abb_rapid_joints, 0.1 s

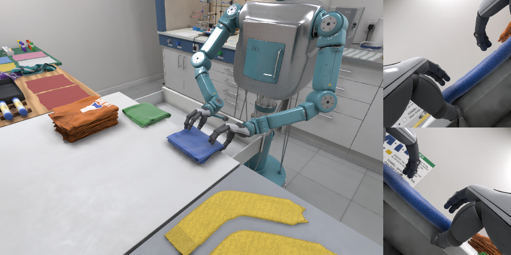R joints 50 15 -95 70 -59 -62 123, 588 -22 840, 80 15 -58, 57 11 82, 61, tips 15 8 124, 21 85 125, 4 85 125. L joints 20 18 -41 78 -97 -26 122, 589 118 840, 80 -16 -58, -57 11 -82, 62, tips 15 -8 124, 21 -85 125, 4 -85 125. Torso joints 331. Base. Camera 1133 554 1364, -58 -61 -54, -73 69 0
T_ROB_R: MoveAbsJ [50.0,14.7,-94.8,69.9,-58.9,-61.8,123.1], vmax, fine, tool0;
T_ROB_R: g_MoveTo 61.5;
T_ROB_R: Set_thumb [14.6,8.3,124.3];
T_ROB_R: Set_index [21.5,84.5,125.0];
T_ROB_R: Set_middle [4.4,85.0,125.2];
T_ROB_L: MoveAbsJ [19.8,17.8,-40.8,78.1,-96.7,-26.3,121.7], vmax, fine, tool0;
T_ROB_L: g_MoveTo 62.0;
T_ROB_L: Set_thumb [15.1,-8.1,124.4];
T_ROB_L: Set_index [21.1,-85.0,125.5];
T_ROB_L: Set_middle [3.8,-85.4,125.1];
Set_torso [331.3];
Set_base [0.0,0.0,0.0];

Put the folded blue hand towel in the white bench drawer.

T_ROB_R: MoveAbsJ [50.0,15.1,-94.7,70.6,-58.8,-62.0,122.6], vmax, fine, tool0;
T_ROB_R: g_MoveTo 50.0;
T_ROB_R: Set_thumb [14.6,14.2,124.3];
T_ROB_R: Set_index [21.5,78.6,125.0];
T_ROB_R: Set_middle [4.4,80.1,125.1];
T_ROB_L: MoveAbsJ [19.4,17.9,-40.4,78.8,-96.2,-26.1,120.9], vmax, fine, tool0;
T_ROB_L: g_MoveTo 52.0;
T_ROB_L: Set_thumb [15.1,-13.1,124.4];
T_ROB_L: Set_index [21.1,-80.1,125.5];
T_ROB_L: Set_middle [3.8,-80.5,125.1];
Set_base [0.2,0.1,0.0];
